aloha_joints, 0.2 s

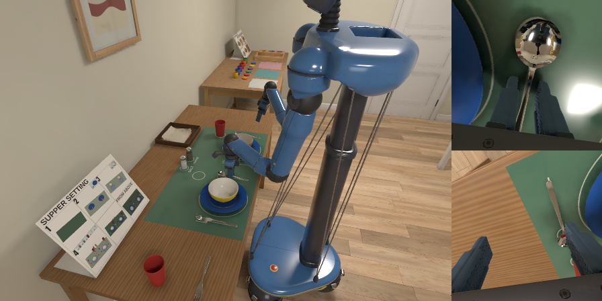R joints 59 1 117 8 -106 -44, 302 -531 901, 22 -11 -97, 22 97 -6, 92. L joints -38 5 91 0 -96 -141, 386 -25 779, 0 1 -100, 0 -100 -1, 24. Torso joints 701. Base. Camera 126 1085 1719, 21 -80 -56, -97 -25 -1
[-0.670, 0.092, 1.581, -0.004, -1.677, -2.469, 0.25, 1.037, 0.011, 2.047, 0.141, -1.849, -0.773, 0.98, 0.701, 0.000, 0.000, 0.000]

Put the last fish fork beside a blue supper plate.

[-0.670, 0.093, 1.617, -0.004, -1.713, -2.469, 0.25, 1.037, 0.011, 2.047, 0.141, -1.849, -0.773, 0.98, 0.701, 0.000, 0.000, 0.000]
